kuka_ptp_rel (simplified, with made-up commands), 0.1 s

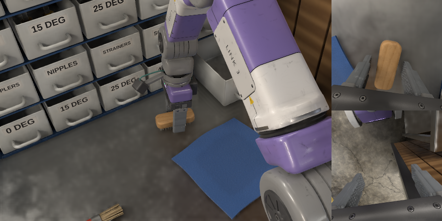R joints -41 34 -1 106 -18 54 52, 356 70 210, 0 0 -100, 0 100 0, 94. L joints 81 28 -3 101 -11 30 -89, 71 623 28, -7 3 -100, 27 96 1, 60. Torso joints 302. Camera -236 20 729, 30 64 -71, 87 -49 -7

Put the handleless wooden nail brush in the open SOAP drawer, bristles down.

R: PTP_REL {A1 -0.02, A2 -0.06, A3 0.00, A4 0.08, A5 -0.01, A6 -0.03, A7 0.02}
L: PTP_REL {A1 0.13, A2 0.11, A3 0.08, A4 0.02, A5 0.06, A6 -0.14, A7 -0.14}
L: GRIP(20.0)
